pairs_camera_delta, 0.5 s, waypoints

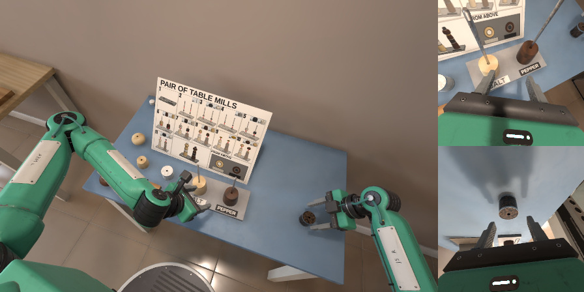R 314 232 741, -54 42 73, -8 84 -54, 66. L -62 167 723, 48 8 87, 62 67 -41, 67. Base. Camera 806, 4 -54 -84

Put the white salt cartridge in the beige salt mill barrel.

R: position x=-1 y=-1 z=+0 rotation rx=+0.0 ry=+0.1 rz=-0.1 | L: position x=-134 y=-85 z=+99 rotation rx=-5.5 ry=+6.2 rz=+28.1 | base forward=+0 left=+0 turn_left=+0.0
